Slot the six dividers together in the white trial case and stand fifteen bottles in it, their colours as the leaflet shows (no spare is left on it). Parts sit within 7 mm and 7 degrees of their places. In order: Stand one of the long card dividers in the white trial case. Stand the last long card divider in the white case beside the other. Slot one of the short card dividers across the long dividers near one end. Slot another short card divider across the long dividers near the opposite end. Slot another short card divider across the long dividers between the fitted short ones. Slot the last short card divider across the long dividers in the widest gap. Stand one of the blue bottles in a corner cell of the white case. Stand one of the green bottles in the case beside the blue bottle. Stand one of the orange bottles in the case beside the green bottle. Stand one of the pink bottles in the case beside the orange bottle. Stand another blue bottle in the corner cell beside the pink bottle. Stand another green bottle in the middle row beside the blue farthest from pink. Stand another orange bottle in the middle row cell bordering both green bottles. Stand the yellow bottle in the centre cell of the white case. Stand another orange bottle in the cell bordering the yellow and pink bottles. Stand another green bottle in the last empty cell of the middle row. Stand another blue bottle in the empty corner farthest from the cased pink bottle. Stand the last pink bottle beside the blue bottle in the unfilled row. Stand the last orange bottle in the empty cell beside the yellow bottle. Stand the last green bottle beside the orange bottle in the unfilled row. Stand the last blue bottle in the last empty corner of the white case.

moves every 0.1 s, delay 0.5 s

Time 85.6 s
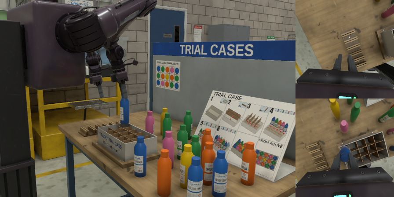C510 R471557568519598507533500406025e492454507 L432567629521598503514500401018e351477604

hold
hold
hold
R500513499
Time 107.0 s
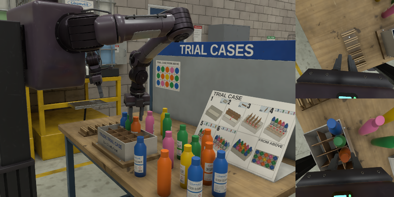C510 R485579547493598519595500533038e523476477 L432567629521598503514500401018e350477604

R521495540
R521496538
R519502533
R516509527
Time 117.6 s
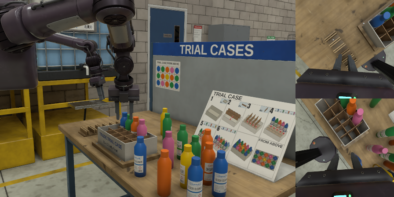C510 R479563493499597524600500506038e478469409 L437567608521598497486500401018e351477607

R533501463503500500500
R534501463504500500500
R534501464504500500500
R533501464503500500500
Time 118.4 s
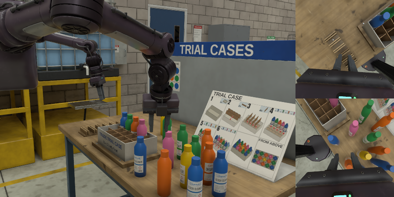C510 R510564461497593536600500507038e464476382 L437566608521598497486500401018e351477607

R525512472503500500500
R515514484502500500500
R504514495501500500500
R499508500
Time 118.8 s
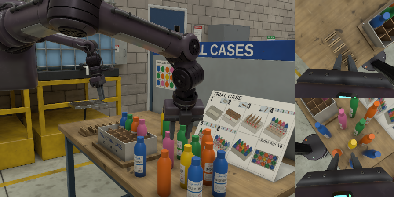C510 R526564445497591541600500508038e464477381 L437566608521598497486500401018e351477607

hold
hold
hold
hold
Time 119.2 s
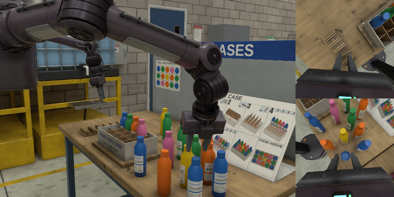C510 R535570435496589545600501508038e467479386 L437566608521598497486500401018e351477607

hold
R498499501
hold
hold
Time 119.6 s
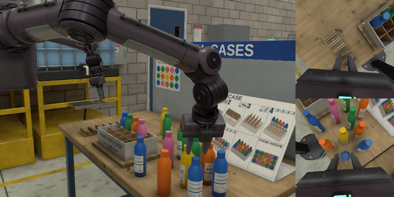C510 R535571435496589545600500508038e468480386 L437566608521598497486500401018e351477607

hold
R499508500
R499518500
R498520500
R499515500
R499508500
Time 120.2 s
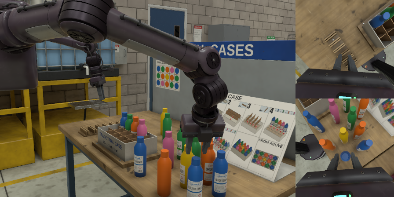C510 R535571435496589545600500508038e468480386 L437566608521598497486500401018e351477607

hold
hold
R498498500500500499483
hold
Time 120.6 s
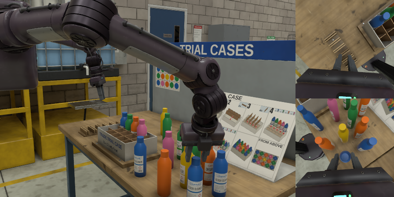C510 R535578436496589545600500508038e469482387 L437566608521598497486500401018e351477607

hold
hold
hold
hold
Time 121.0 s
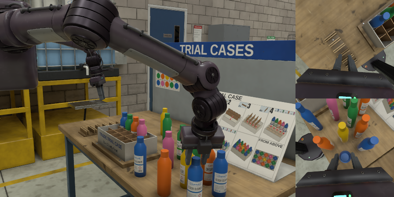C510 R535580436496589545600500508038e469483388 L437566608521598497486500401018e351477607

R499497499
R499484499500499500495
R499467500500497500500
R498453501500496500500
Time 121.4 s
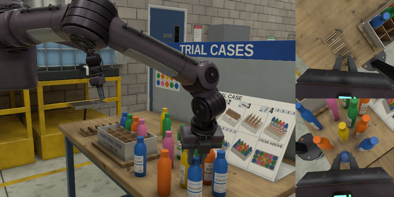C510 R535580436497589545600500508025e469483387 L437566608521598497486500401018e351477607

R497446503500495500500
R495444509500493500500
R492447517501492500500
R488454527501493500500
R485461536500493500500
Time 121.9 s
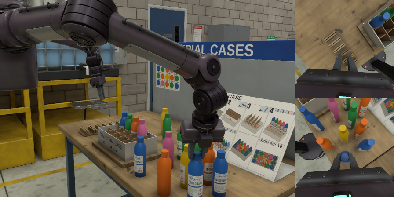C510 R535573435496589545600500510025e468480386 L437566608520598497486500401018e351477607

R482471544500493500500
R480480548500494500500e508488516
R479487550500494500500e509491517
R479490550500494500500e510493519
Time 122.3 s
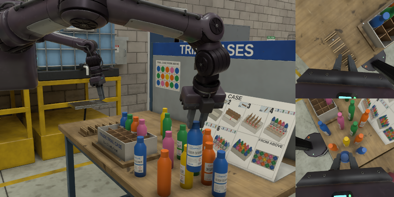C510 R533547441491589545598499520025e467471387 L437566608521598497486500401018e351477607

R478493550501494500500e511493523
R479495551501494500500e512495526
R479498551500494500500
R479501550500494500500
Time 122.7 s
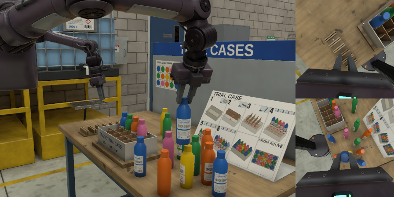C510 R526537458487589543596500529025e469467391 L437566608521598497486500401018e351477607

R479503550501494500500
R479505549501494500500
R480507549500494500500
R480510548500494500500
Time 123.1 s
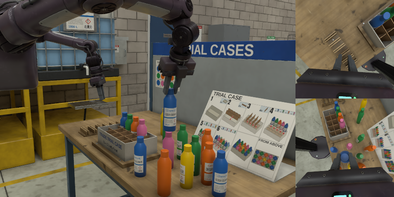C510 R517534481483589542593500538025e473464399 L437567608521598497486500401018e351477607

R481514545500494499500
R483517540501495499500
R489518523501496500500
R496517506
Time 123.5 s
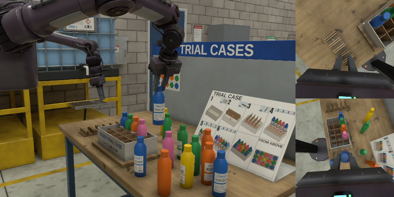C510 R508536504479589540588500547025e478464413 L437567608521598497486500401018e351477607

R500510498500499500500
hold
hold
hold
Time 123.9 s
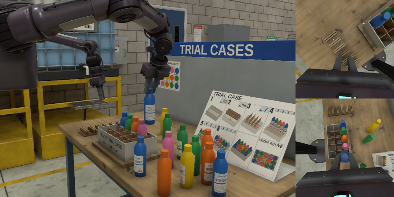C510 R500542525476589538584500554025e481467431 L437567608521598497486500401018e351477607

hold
hold
R500499496501500500500
hold
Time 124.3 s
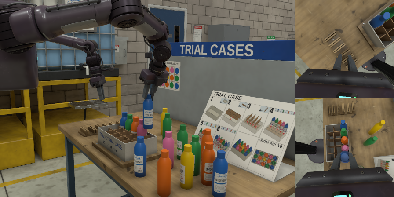C510 R499548527474589537582500557025e482469434 L437566608521598497486500401018e351477607

hold
hold
hold
R499509498
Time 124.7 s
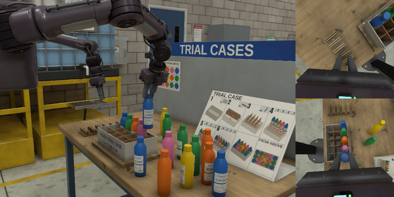C510 R499548527475589537582500557025e481469434 L437567608521598497486500401018e351477607

R500518498
R500519498
R501516498500500500500
R500513498
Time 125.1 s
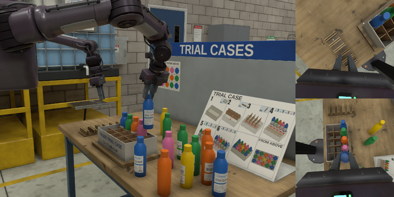C510 R499548526475589538582500557025e482469433 L437567608521598497486500401018e351477607

R499509498
R498508498
R499507498
R500504498
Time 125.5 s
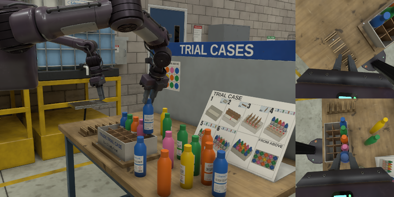C510 R499554526474589538582500557025e482472434 L437567608521598497486500401018e351477607

hold
hold
hold
R499512499
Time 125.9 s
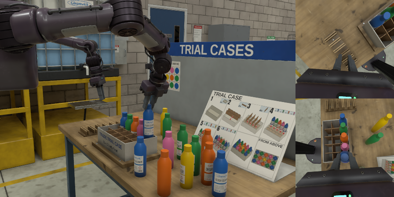C510 R499559526474589537582500557025e482475434 L437567608521598497486500401018e351477607

R499527499
R499534498
R500533498
R500524498
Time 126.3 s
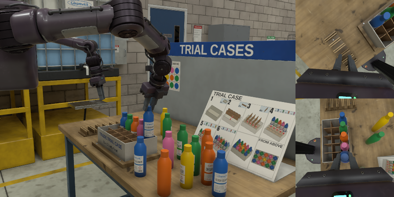C510 R499561526474589537582500557025e483475435 L437567608521598497486500401018e351477607

R498514498500500500513
R498505498
hold
hold
